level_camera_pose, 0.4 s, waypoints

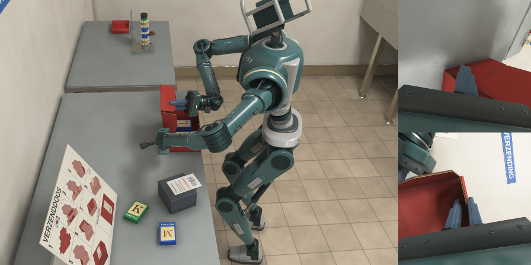R -75 979 1450, -92 -13 -37, 13 -99 1, 15. L -108 1140 1390, -7 68 73, -5 -74 68, 0. Base. Camera 1985, 3 61 79, 100 -4 0
R481745612408487463513401501015 L473785598493568573495426568000 B500500500

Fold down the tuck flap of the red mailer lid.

R489743612408488463512401501033 L473785597493568573495427568003
